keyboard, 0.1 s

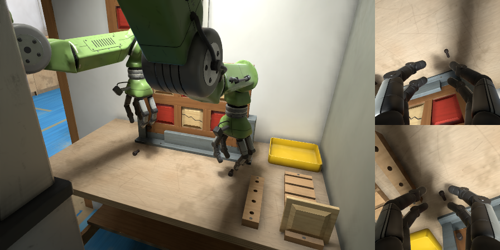R 138 394 620, 0 100 0, -72 0 69, 41, tips 18 -28 146, 18 29 146, -18 28 147, -18 -27 146. L -157 323 757, 0 100 0, -73 0 69, 43, tips 18 29 147, 18 -30 146, -18 -29 147, -18 29 146. Base. Camera 470, 0 41 91, 100 -1 0

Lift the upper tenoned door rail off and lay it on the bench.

R> d1 r5 s1 e5 x1 L> d11 r22 w2 e5 x1
